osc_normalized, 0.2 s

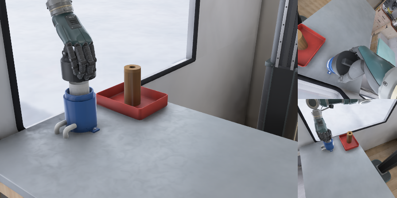R 592 -373 1005, -1 -22 -98, 7 97 -22, 90, tips 16 -5 125, 21 100 125, 4 99 125, -13 93 121, -28 94 107. Base. Camera 1201 313 1298, -74 -54 -40, -60 80 2

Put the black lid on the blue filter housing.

[0.000, -0.017, -0.096, 0.000, 0.000, 0.000, -0.56, 0.000, 0.000, 0.000, 0.000, 0.000, 0.000, 0.000, 0.000, 0.000, 0.000, 0.000, 0.000, 0.000, 0.000, 0.000, 0.000, 0.000, 0.000]
